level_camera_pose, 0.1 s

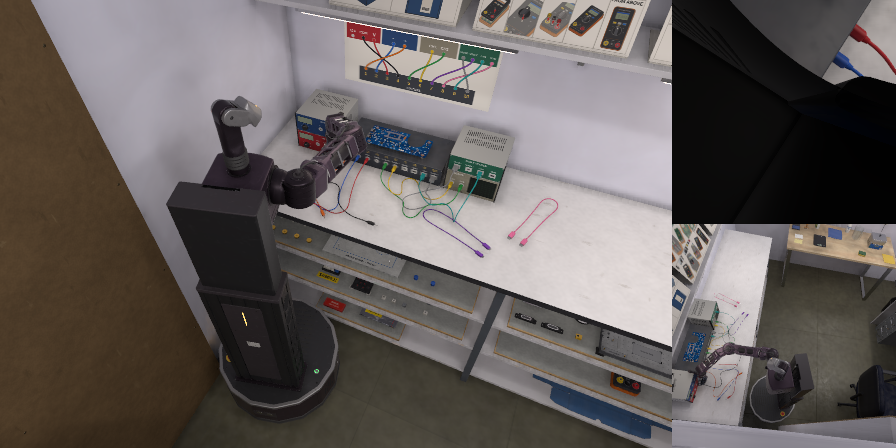R -78 1282 1521, -59 64 49, 57 76 -31, 2, tips 0 30 104, 18 39 104, 3 50 110, -11 37 101, -23 40 92. Base. Camera 2125, -2 76 65, 100 3 0
R480820630441564549557576469002t500500500i500500500m500500500r500500500l500500500 B500500500

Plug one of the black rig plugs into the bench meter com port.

R481820632441563550556577469000t521540479i497483490m502479489r501497500
